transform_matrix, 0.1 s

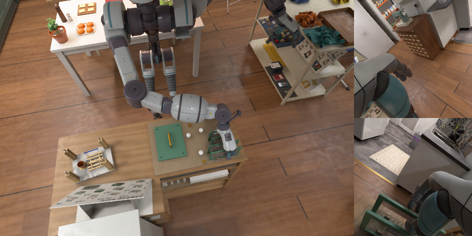R 766 344 124, 1 0 -100, 100 9 1, 22, tips 21 37 153, 34 79 154, 9 80 154. L 267 739 409, 0 1 -100, -38 -92 -1, 119, tips 22 14 152, 30 -130 154, 6 -130 154. Base. Camera 1173 58 1210, -52 3 -86, 12 99 -4
right matrix: -0.090 0.996 0.008 0.766 0.996 0.090 0.000 0.344 -0.001 0.008 -1.000 0.124; gripper: 0.022; thumb: 0.021 0.037 0.153; index: 0.034 0.079 0.154; middle: 0.009 0.080 0.154
left matrix: 0.925 -0.380 -0.004 0.267 -0.380 -0.925 0.011 0.739 -0.008 -0.009 -1.000 0.409; gripper: 0.119; thumb: 0.022 0.014 0.152; index: 0.030 -0.130 0.154; middle: 0.006 -0.130 0.154
base: 0.000 0.000 0.000

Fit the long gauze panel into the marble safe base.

right matrix: -0.090 0.996 0.005 0.766 0.996 0.090 -0.001 0.344 -0.001 0.004 -1.000 0.118; gripper: 0.017; thumb: 0.021 0.039 0.153; index: 0.034 0.076 0.155; middle: 0.009 0.077 0.154
left matrix: 0.925 -0.380 -0.003 0.267 -0.380 -0.925 0.011 0.739 -0.007 -0.009 -1.000 0.409
